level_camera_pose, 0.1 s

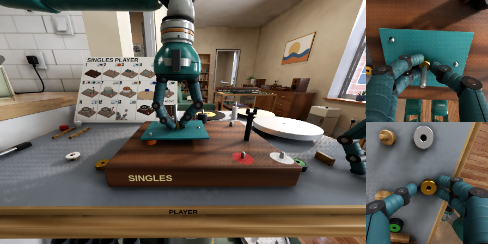R 329 148 160, 0 100 -2, 27 -2 -96, 30, tips 0 -24 145, 12 23 147, -12 23 147. L -13 86 258, -2 100 1, 100 2 -1, 6, tips 0 12 144, 12 -12 146, -12 -11 146. Base. Head 0 19. Camera 177, 0 32 95, 100 0 0
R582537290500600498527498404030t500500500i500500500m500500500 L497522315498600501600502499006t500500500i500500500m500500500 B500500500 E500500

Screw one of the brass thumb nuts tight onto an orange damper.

R582537290500600497527497404031t500499500 L497523315498600501600502499000t500482490i500517493m500513495
